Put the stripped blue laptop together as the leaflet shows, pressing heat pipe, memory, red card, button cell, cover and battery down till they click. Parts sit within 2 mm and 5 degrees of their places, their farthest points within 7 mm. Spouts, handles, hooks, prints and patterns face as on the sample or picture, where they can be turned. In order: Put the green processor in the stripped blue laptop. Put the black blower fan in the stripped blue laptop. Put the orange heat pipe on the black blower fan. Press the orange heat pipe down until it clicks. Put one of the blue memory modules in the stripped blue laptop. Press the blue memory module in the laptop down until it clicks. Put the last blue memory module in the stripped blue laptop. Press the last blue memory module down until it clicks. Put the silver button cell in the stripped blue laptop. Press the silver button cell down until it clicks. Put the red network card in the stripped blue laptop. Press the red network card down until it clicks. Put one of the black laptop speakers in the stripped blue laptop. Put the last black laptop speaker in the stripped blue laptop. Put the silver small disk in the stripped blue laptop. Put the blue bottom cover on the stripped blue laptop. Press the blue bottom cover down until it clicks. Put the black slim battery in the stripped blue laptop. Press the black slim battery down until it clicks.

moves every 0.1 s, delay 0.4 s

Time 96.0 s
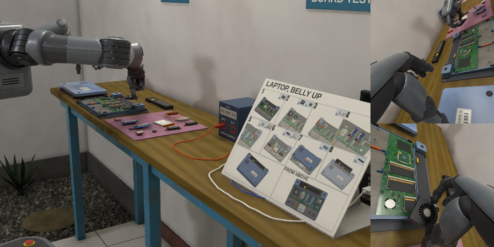C517 R446607727501600500511499599024t516519608i526574609m506544564r487542557e446550612 L385595812524597488413526543096t517513622i529394623m506393625r482393621e283564780

R481500524500518500500e499512534
R481499524500518500500
R481499524500517500500
R481500524500517500500
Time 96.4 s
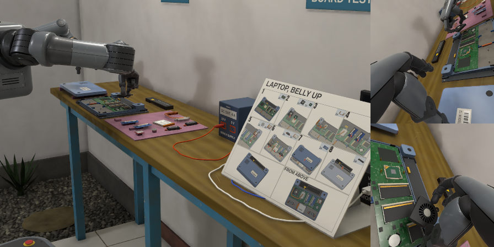C517 R439607737501600500534500594024t516519608i526574609m506544564r487542557e447554622 L385595812524597489413526543096t517513622i529394623m506393625r482393621e283564780

R480500525500518500500
R480500525501517500500
R481500524501517500500
R481500524500517500500
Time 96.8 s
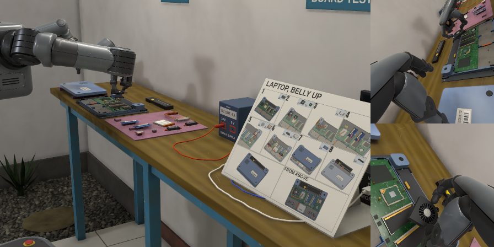C517 R430607749500600499560501580024t516519608i526574609m506544564r487542557e445561642 L385595812524597489413526543096t517513622i529394623m506393625r482393621e283564780

R481502524500517500500e479501539
R481504524500517500500e476500538
R481509523500517500500e473503535
R482514521501515500500
